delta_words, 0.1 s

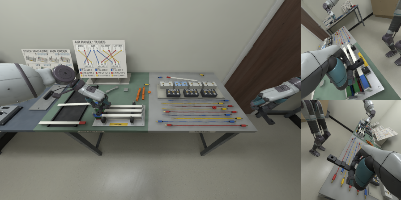R 613 461 349, 0 100 -1, -100 0 4, 4, tips 25 40 133, 27 74 134, 9 56 79. L -301 501 387, -1 100 0, -100 -1 1, 4, tips 24 -41 132, 27 -75 134, 9 -56 78. Base. Head 0 48. Camera 1434, 0 74 67, 100 0 0

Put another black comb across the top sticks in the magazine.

R right 1 close 4t501506498i501494497m500499501 L left 1 down 5 tipaway 0 close 3t501494498i501506498m500500500 B500500500 E500500
